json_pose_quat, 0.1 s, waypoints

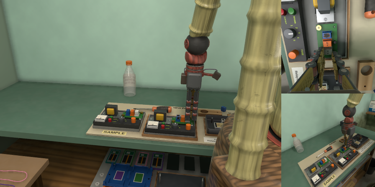R 525 22 940, 0 1 -100, 92 -39 0, 16. Base. Camera -277 392 1375, 91 -19 -37, -21 -98 -1
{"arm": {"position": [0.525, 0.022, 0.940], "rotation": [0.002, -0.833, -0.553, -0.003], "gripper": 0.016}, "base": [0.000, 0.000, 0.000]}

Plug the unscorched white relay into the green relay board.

{"arm": {"position": [0.522, 0.021, 0.923], "rotation": [-0.001, -0.831, -0.556, 0.002], "gripper": 0.000}, "base": [0.001, 0.000, 0.000]}
